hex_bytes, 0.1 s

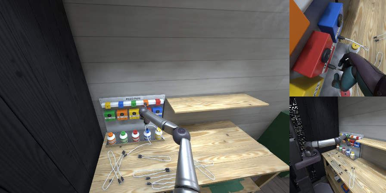R -15 695 773, -50 74 45, 86 50 11, 13, tips 17 27 107, 17 67 108, 6 43 74, -10 41 65, -22 39 60. Base. Camera 928, 0 47 88, 100 0 0

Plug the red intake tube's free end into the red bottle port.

7CA80376E800800800DE58008008008008008008008008008007F4800800800800800800800
